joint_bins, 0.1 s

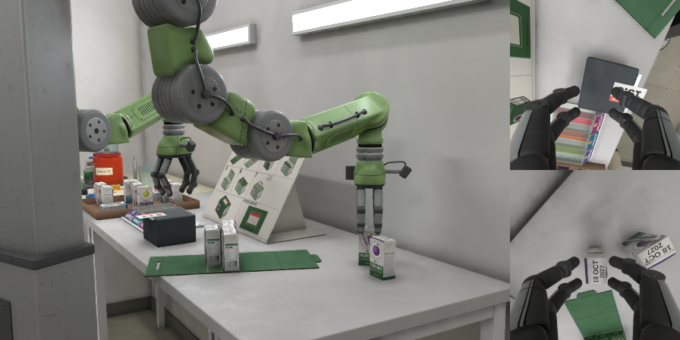R joints 18 7 43 52 134 128 -89, 540 -345 92, 0 1 -100, -90 -43 0, 42, tips 19 -30 146, 18 29 146, -18 28 146, -18 -29 146. L joints 0 -15 66 60 124 143 109, 489 199 138, 0 0 -100, -97 25 0, 45, tips 18 31 147, 18 -31 147, -18 -31 147, -18 30 146. Torso joints 823. Base. Camera -651 -881 387, 81 58 -13, 58 -82 -2

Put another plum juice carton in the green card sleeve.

128 129 125 128 131 124 131 76 128 128 128 128 126 128 128 125 127 128 129 128 128 128 128 128 128 128 128 92 128 128 128 128 128 128 128 128 128 128 128 128 128 128 128 128
